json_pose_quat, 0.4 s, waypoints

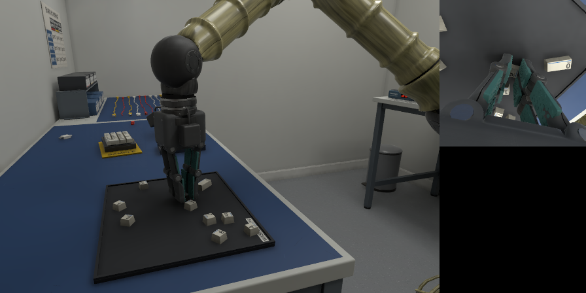R 739 -3 892, 0 1 -100, -83 -55 0, 14. Camera 652 521 1129, 3 -96 -28, -100 -3 -1
{"arm": {"position": [0.739, -0.003, 0.892], "rotation": [0.003, -0.882, 0.472, 0.001], "gripper": 0.014}}

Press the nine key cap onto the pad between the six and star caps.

{"arm": {"position": [0.739, -0.012, 0.912], "gripper": 0.000}}
